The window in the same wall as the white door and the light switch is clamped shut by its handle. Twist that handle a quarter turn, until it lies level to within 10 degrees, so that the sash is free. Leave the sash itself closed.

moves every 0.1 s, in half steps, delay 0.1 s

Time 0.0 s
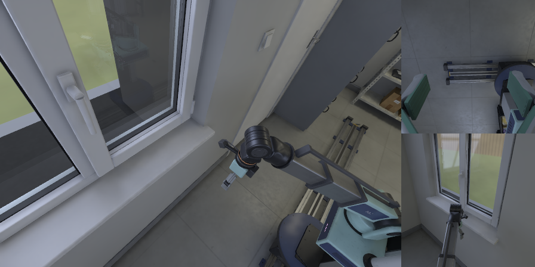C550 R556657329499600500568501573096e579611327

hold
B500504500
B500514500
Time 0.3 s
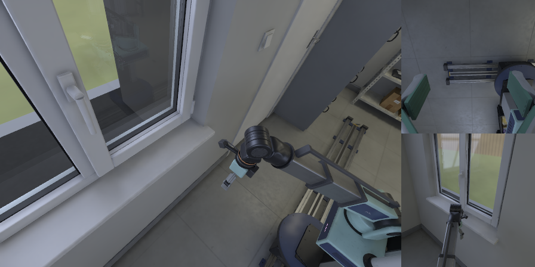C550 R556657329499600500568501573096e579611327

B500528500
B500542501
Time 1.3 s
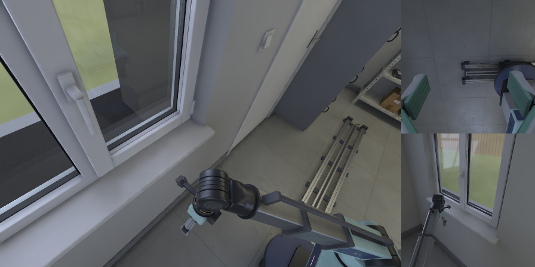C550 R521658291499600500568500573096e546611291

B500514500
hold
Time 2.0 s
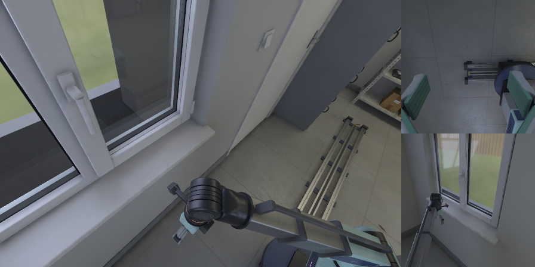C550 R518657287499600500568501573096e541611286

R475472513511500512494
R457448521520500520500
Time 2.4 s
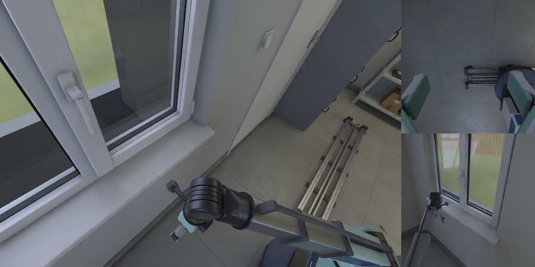C550 R514653289492600506568501573094e540606284

R427414534533500535495
R425412535533500535500
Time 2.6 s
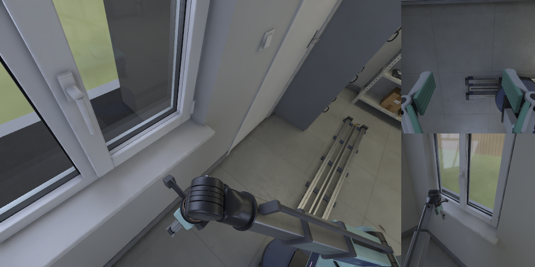C550 R510648291486598512568500573085e539604283

R425410535535502536496
R424410537535502536500
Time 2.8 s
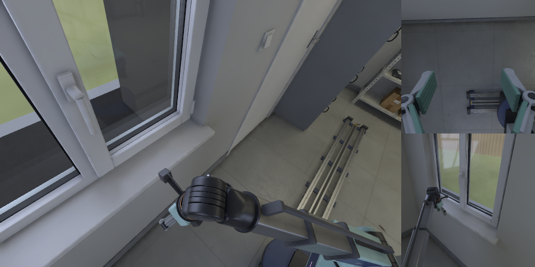C550 R502640294475594523568500573079e538597280

R424410537535502536496
R425410535535500536500
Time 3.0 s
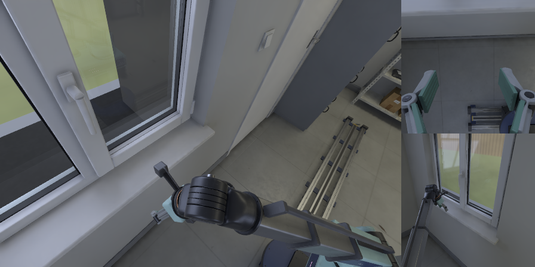C550 R498635297468590529568500573078e537596279

R425410535535500536496
R427410534535500536500
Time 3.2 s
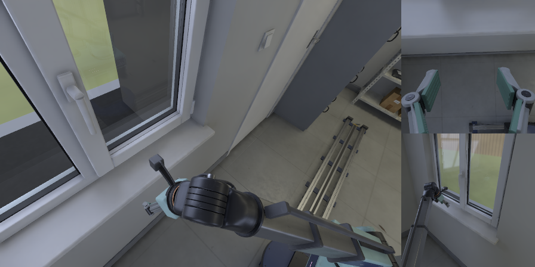C550 R492628299460584537569500573073e536592278

R425410535535500536496
R427410537535500536500
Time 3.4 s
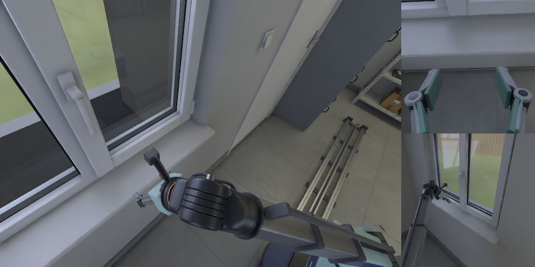C550 R485619303451574546568500573066e534589276

R428410535535500536497
R434416532532500534500
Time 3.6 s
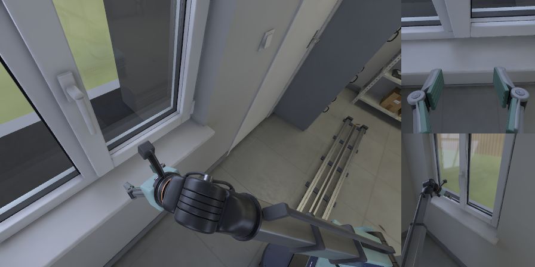C550 R480614305446567551569500573065e533588276

R441426527527500530500
R453440522523500523500
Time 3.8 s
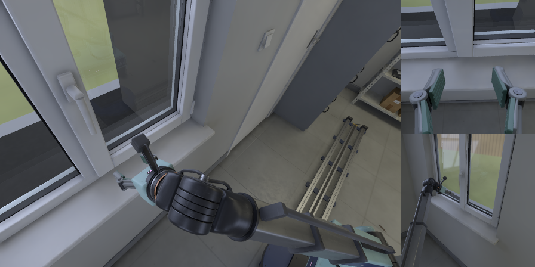C550 R474605308439554558569500573062e529587275

R464456516517500517500
R478472510512500511500
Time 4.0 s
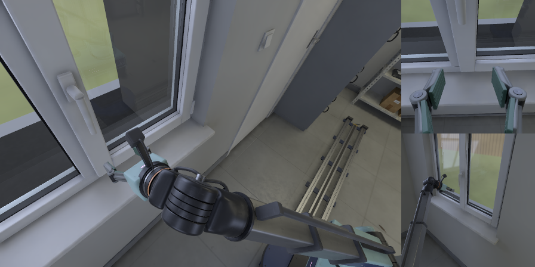C550 R470601310436547561569500573062e528586275

hold
hold
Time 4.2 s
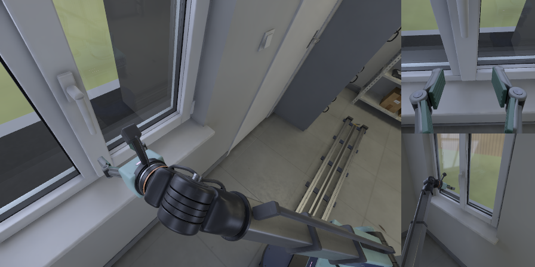C550 R468598311434543562569500573062e527586275

hold
hold
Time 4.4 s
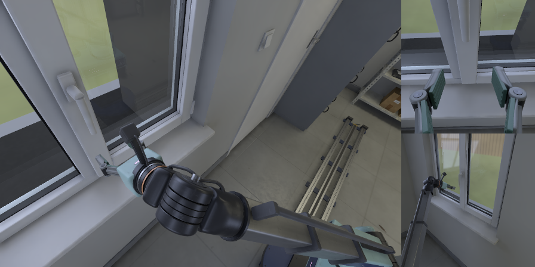C550 R468598311434542562569500573062e527586275

R485500514506500508496
R468500527514500515491
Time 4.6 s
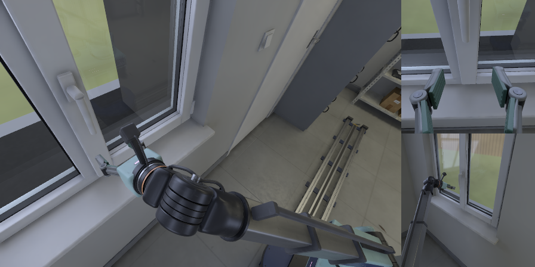C550 R468598311434542563569500573062e527587275

R447502547521500524500
R434502559529500531495
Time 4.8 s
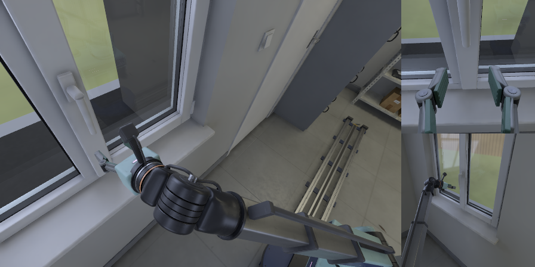C550 R464598314432535564569500573053e525590277

R429500565533500535500
R426500565535500536500
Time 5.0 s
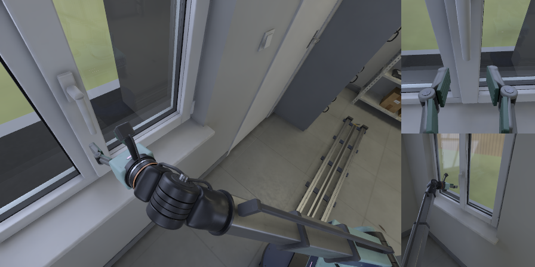C550 R459598319430523567569500572048e521596280

R435498557530500532500
R445498550526500525496
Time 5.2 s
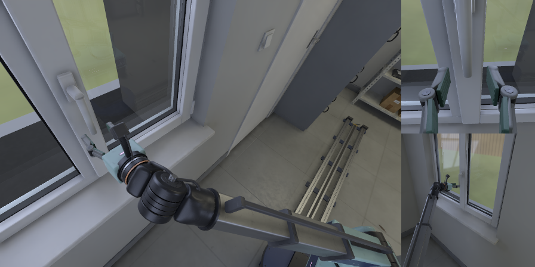C550 R454598323428513568569500572048e519600282

R458498538517498517500
R469498529
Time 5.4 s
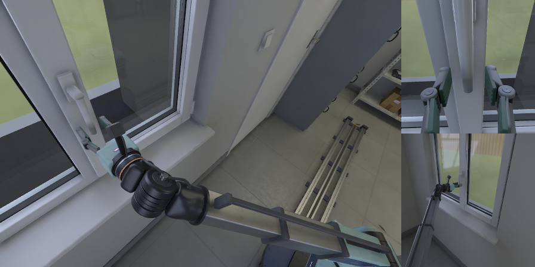C550 R449598327428502569569500572044e513606287

R481500518504500504500
hold
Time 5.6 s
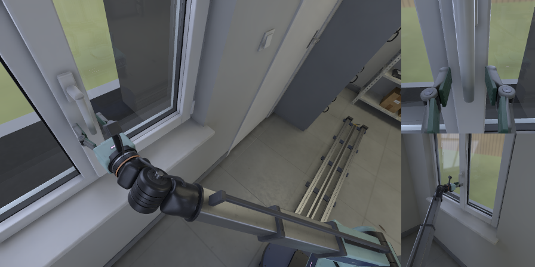C550 R448598329427500569569500573044e512607288

hold
R499500501500500500460
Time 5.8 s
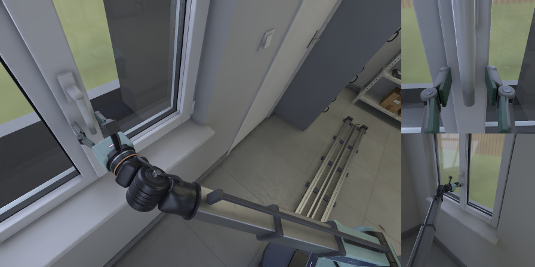C550 R447598330427500569569500573044e511608289

R499500501500500500460
R500500500500500500460
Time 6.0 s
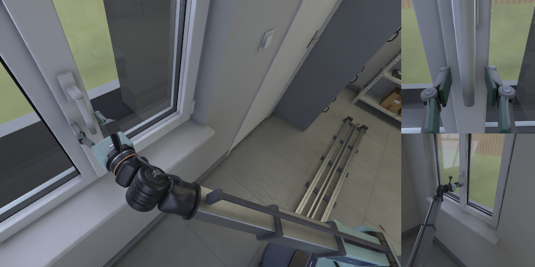C550 R447598330427500569569500573044e511608289

hold
R500500500500500500469
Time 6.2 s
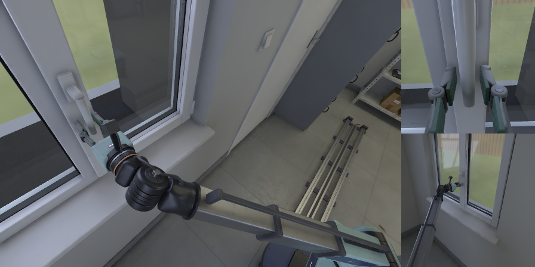C550 R447598330427500569569500573015e511608289

hold
hold
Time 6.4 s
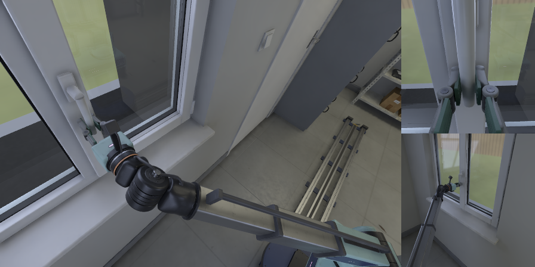C550 R447598330427500569569500573015e511608289

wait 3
R504500504505500494500
R509498511513500488500
R517498517523500477500
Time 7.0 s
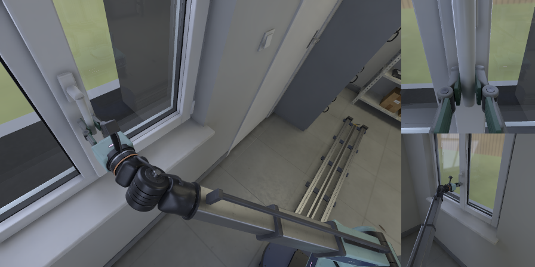C550 R447598330427500569569499573015e511608289

R524496527535500467500
R530492532540500461500
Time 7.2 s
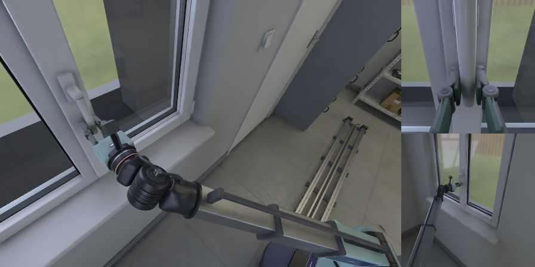C550 R448598331427500569568493573016e512608289

R530488535543500458500
R530484535543502458500
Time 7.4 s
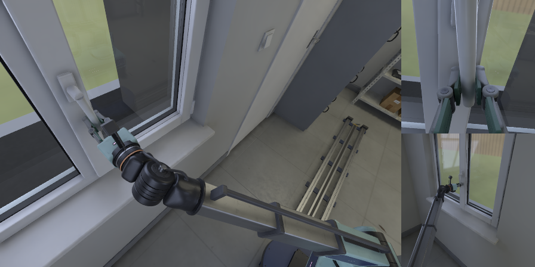C550 R450597333427500568566476571016e515607292

R530482535544502459500
R530478535546502458500
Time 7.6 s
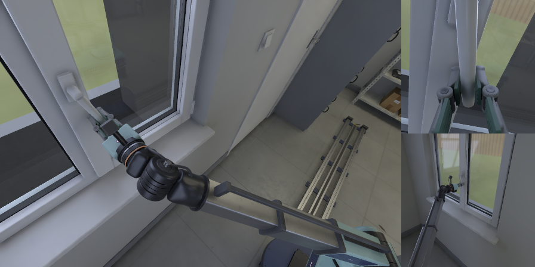C550 R452596336427500568563462568016e517606294

R529474534546502458500
R529470531546502458500
